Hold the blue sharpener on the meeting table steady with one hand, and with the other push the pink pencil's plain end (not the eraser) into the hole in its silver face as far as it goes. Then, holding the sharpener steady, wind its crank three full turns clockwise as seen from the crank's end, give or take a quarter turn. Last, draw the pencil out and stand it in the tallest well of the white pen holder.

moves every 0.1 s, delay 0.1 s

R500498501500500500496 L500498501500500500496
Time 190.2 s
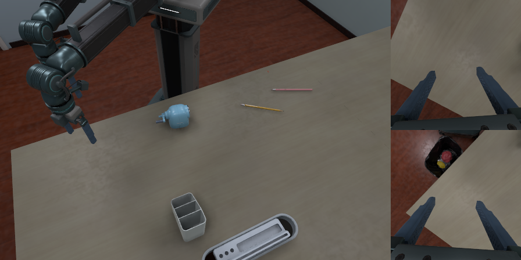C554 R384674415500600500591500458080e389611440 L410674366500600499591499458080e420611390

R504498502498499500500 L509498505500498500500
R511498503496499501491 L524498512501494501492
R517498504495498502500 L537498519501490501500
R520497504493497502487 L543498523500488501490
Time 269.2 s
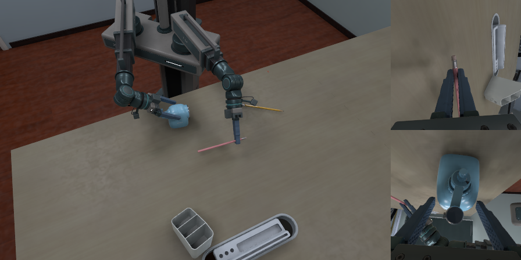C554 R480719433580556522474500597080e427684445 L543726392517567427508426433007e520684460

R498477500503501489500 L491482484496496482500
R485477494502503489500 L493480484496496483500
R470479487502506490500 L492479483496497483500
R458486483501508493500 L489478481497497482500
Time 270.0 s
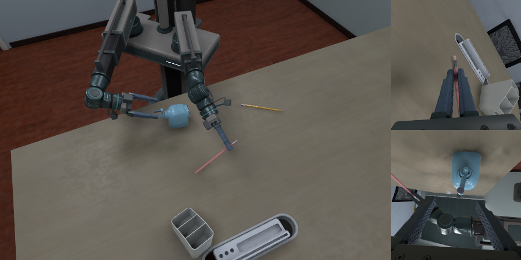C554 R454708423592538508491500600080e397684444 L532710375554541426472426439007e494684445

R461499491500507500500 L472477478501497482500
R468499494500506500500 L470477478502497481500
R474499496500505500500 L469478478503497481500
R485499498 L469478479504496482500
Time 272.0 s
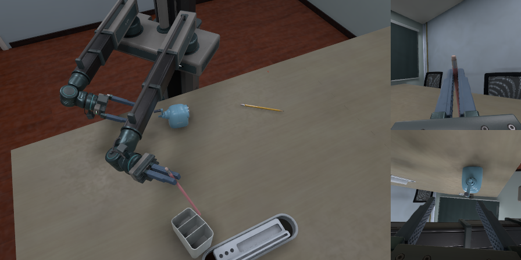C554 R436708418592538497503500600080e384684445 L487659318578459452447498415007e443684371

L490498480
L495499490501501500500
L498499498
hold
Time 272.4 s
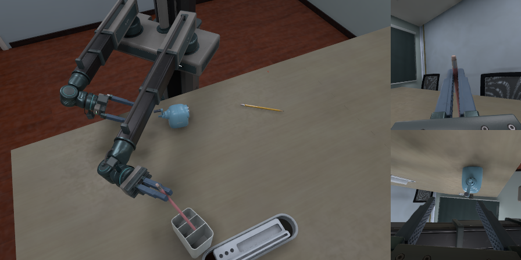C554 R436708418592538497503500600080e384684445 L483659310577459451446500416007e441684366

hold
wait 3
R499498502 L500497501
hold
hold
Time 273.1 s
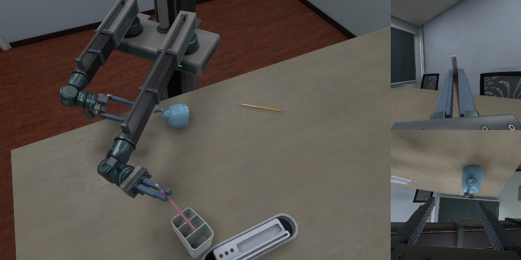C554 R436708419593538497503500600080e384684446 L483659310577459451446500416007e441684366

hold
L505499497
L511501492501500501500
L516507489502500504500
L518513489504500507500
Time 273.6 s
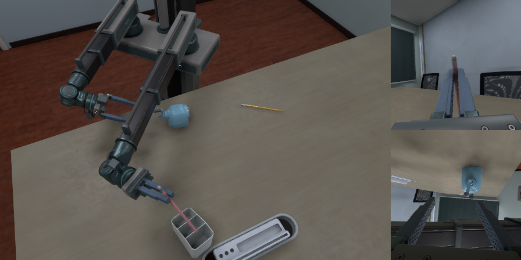C554 R436708419593538497503500600080e384684446 L486660308578461450446500416007e444684363

L518518490505500508500
L517520490506500509500
L517521490506500510500
L517523490506500510500
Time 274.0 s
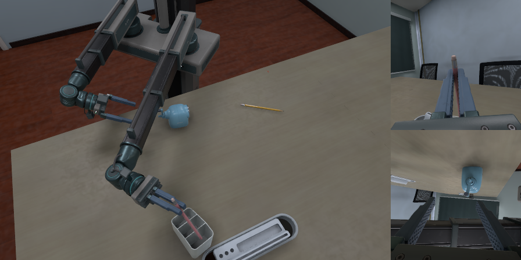C554 R436708419593538497503500600080e384684446 L494668303582475448446500416007e449684360

L516523491506500510500
L514523492506500510500
L514524492507501510500
L513525492507501510500
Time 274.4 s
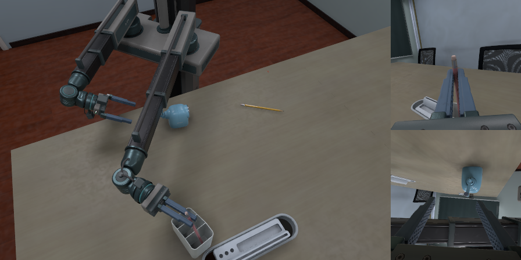C554 R436708419593538497503500600080e384684446 L501679298584492447446500416007e454684357

L512523494506500510500
L509520495505500509500
L506515497504500507500
L505510498503500505500
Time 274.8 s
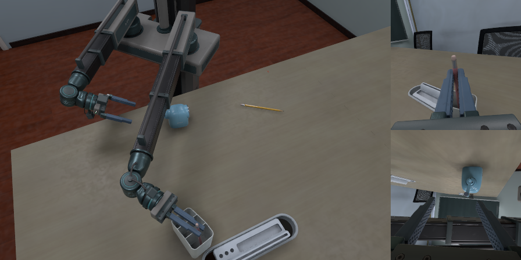C554 R436708419593538497503500600080e384684446 L506690295584508446446499416007e457684354

L503505499502500503500
hold
hold
hold
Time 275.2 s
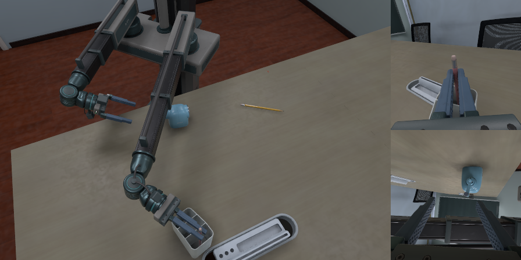C554 R436708419593538497503500600080e384684446 L507692294583513446446500416007e458684353

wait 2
L501500501501500501500
L501502500
L502503500501500502500
L502504500501500502500
L502504500501500502500
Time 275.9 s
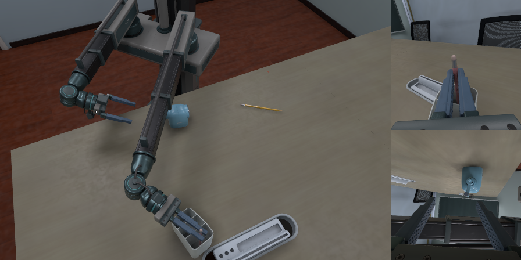C554 R436708419593538497503500600080e384684446 L508694294583516447446500416007e459684353

L501504500501500502500
L501503500501500502500
L502503500501500502500
L502504500502500502500
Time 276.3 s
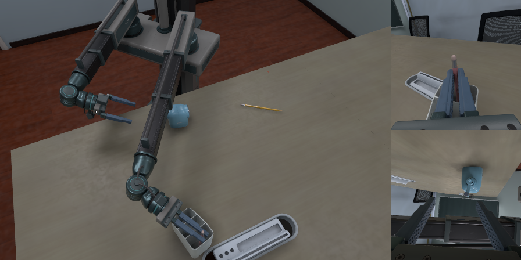C554 R436708419593538497503500600080e384684446 L509697293583520447446500416007e460684352

L501504500502500503500
L501504500501500503500
L499497501500500500500
hold
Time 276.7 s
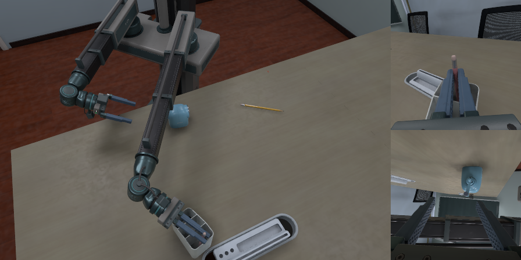C554 R436708419593538497503500600080e384684446 L510698293582523447446500416007e461684351

hold
hold
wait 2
L500497501500500500531
hold
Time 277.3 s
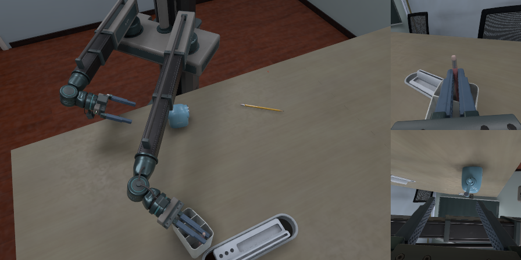C554 R436708419593538497503500600080e384684446 L509698293582522447446500416007e461684352

hold
hold
hold
hold
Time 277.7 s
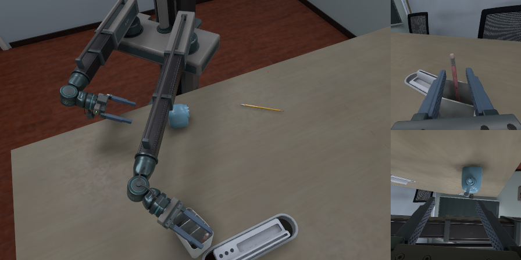C554 R436708419593538497503500600080e384684446 L509698293582522447446500416038e461684352

L497498503
L490498508
L483497513
L479497515
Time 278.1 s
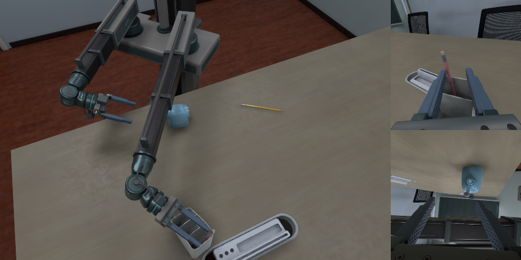C554 R436708419593538497503500600080e384684446 L505698296582522447446500416038e457684354

L478497516
L480498514
L485498511
L492498506
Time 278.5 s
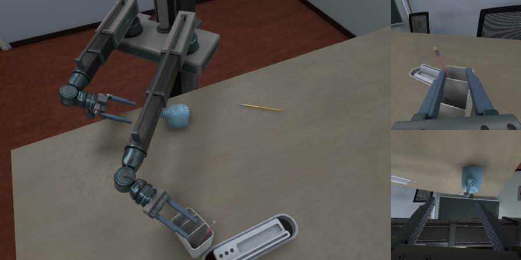C554 R436708419593538497503500600080e384684446 L497698301582522447446500416038e450684359

hold
hold
L500497501
R500495501e500497499 L500494501e500497500
R500488501e500490499 L500487501e500490499
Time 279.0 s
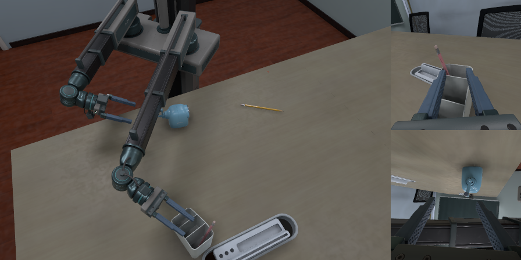C554 R436707419593538497503500600080e384683446 L496697302582522447446500416038e449683360

R500480501e500482499 L500479501e500482500
R500474501e499479499 L500473501e499479500
R500470501e498478500 L500470501e499478500
R500471501e498478500 L500471501e499478500
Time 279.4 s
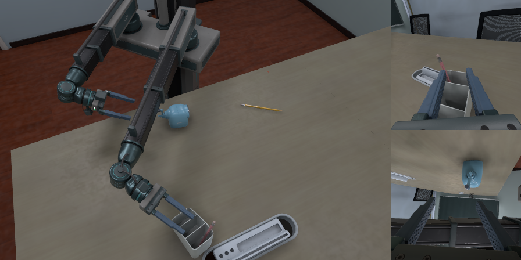C554 R436699419593537497503500600080e384674446 L496689301582521447446500416038e449674360

R500474501e499479500 L500474502e499479500
R500479502e500478500 L500478502e500478500
R500487502e501486500 L500486501e500486499
hold
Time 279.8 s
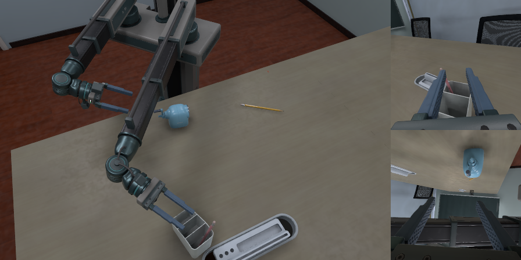C554 R436690419593538497503500600080e384665446 L496680302582522447446500416038e449665360

hold
hold
hold
L498507504503502503492
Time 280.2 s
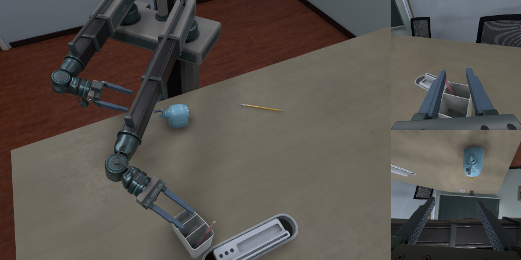C554 R436690419593538497503500600080e384666446 L496680301582522448446500416038e449666360

L497517507507504507500
L497523510509505509500
L496525510510505510500
L496526510510506510500
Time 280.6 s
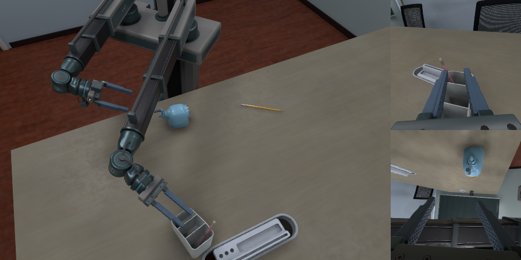C554 R436690419593538497503500600080e384666446 L495690305575538446440504420030e452666364

L496526511510507511500
L496526511510508511500
L496525511509508511500
L496523511509508511500
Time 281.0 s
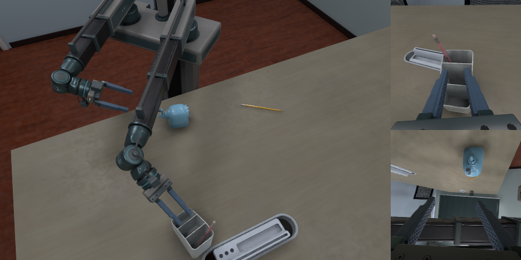C554 R436690419593538497503500600080e384666446 L493702309561557445431504428030e459666369

L495521510508508510500
L496517509507508509500
L497513508506507508500
L498509507504505507500
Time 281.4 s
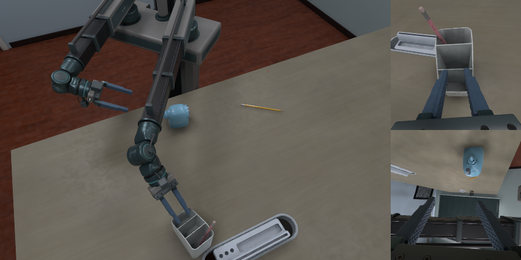C554 R436690419593538497503500600080e384666446 L492710312546570446423502437030e465666372

L498506505503504505500
L499502503
hold
hold
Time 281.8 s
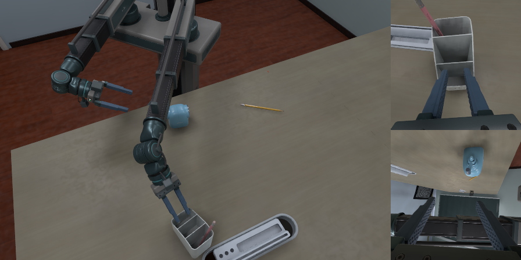C554 R436690419593538497503500600080e384666446 L491712314541574446420500439030e468666373

L501504502503500503500
L503510502507500505500
L503514501510500507500
L501516501511500509506
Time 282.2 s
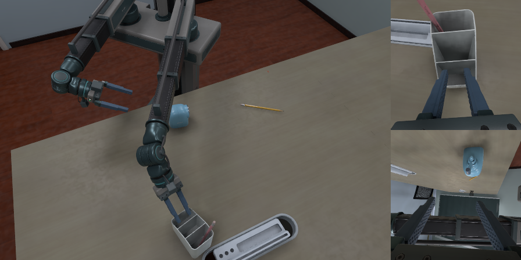C554 R436690419593538497503500600080e384666446 L492717314536581453420500439030e471666369

L500515501511500509500
L499512502511500508512
L498508503509500506500
L498505504506500505500
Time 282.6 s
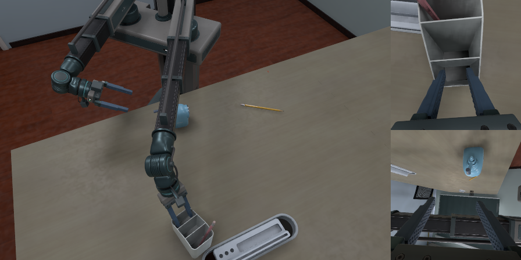C554 R436690419593538497503500600080e384666446 L492723314526591467421500439042e477666360

L498501506503501503500
L498499508501502501500
L497498511500504500500
L498497513500506500500
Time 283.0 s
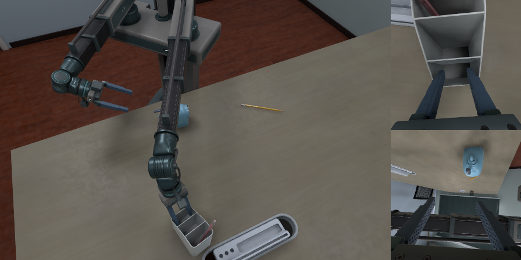C554 R436690419593538497503500600080e384666446 L491724317522592469418500442042e478666362

L499497515500507500500
L499497517500507500500
L499497517500507500500
L499498517500508500500
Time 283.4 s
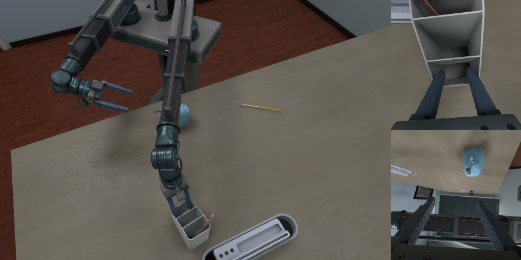C554 R436690419593538497503500600080e384666446 L491724324519592467413500451042e479666370

L499498516500507500500
L499498514500506500500
L499498510500504500500
L499498506500503500492
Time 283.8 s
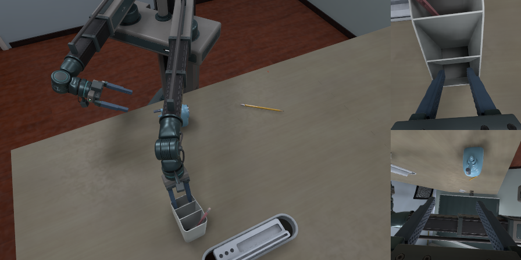C554 R436690419593538497503500600080e384666446 L490724329516592465408500460042e481666376

L500498501
L502497498499500500500
L502496497497500499500
L501493499495500498500
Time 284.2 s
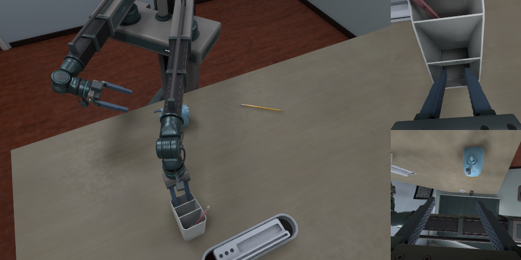C554 R436690419593538497503500600080e384666446 L491724328516592464408500461034e481666377

L500489500491500496500
L500484500487500495500
L500479501485499494500
L499476504484499493500
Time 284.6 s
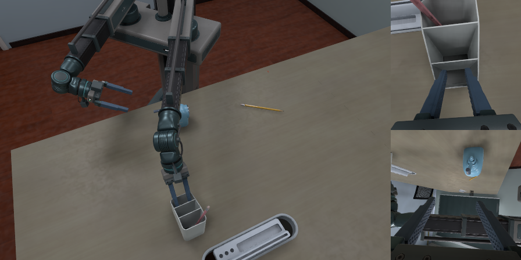C554 R436690419593538497503500600080e384666446 L491718328522583449408500460034e478666386

L496475511485500493500
L493476517486500494526
L491475521486500494500
L492473522486500494500
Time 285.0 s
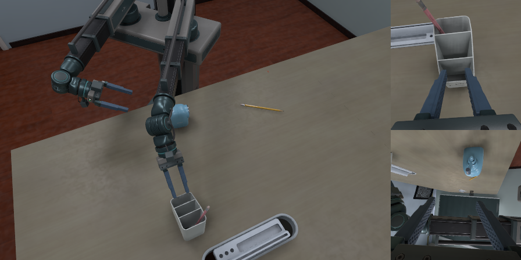C554 R436690419593538497503500600080e384666446 L488708334530567432408500460034e472666402

L492474520487500494500
L493477517489500495500
L494480515490500496500
L496483512492500497500
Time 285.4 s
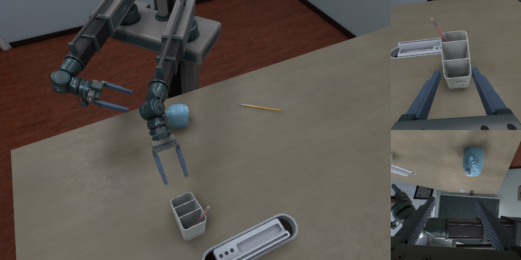C554 R436690419593538497503500600080e384666446 L485699342534552422408500460060e467666416

L498489507
hold
hold
L500498501500500500500
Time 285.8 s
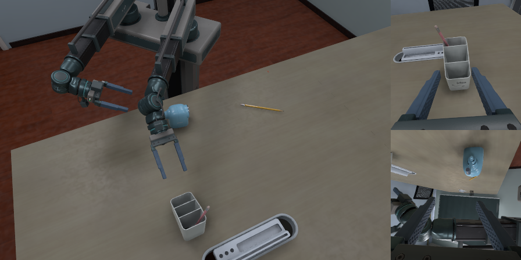C554 R436690419593538497503500600080e384666446 L484697343535549420408500460060e466666419

hold
hold
hold
hold
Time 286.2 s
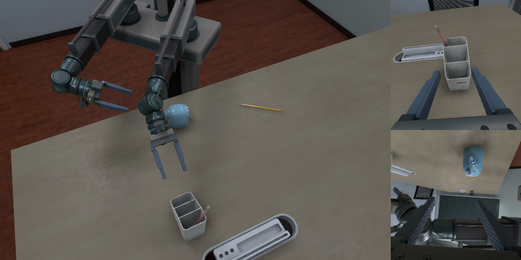C554 R436690419593538497503500600080e384666446 L484697343535549420408500460060e466666419

hold
hold
hold
hold
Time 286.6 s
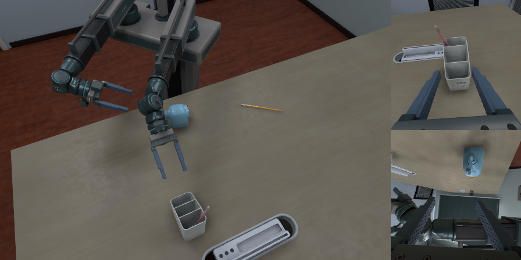C554 R436690419593538497503500600080e384666446 L484697343535549420408500460060e466666419

done
